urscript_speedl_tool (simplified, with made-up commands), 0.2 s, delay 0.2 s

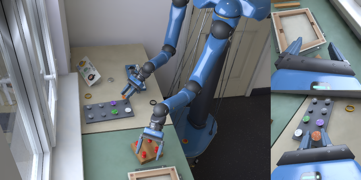R -13 1168 1299, -63 57 -53, -64 0 77, 35. L 106 1120 823, -28 60 -75, -94 0 34, 90. Base. Camera 1238, 3 65 76, 100 -4 0

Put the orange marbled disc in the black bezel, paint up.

right: speedl(in_tool([-0.084, 0.200, -0.115, -0.80, -0.02, 0.57]), a=5)
right: rq_move(170)
left: speedl(in_tool([0.000, 0.000, 0.000, 0.00, 0.00, 0.00]), a=5)
left: rq_move(11)
set_base([0.000, 0.000, 0.00])
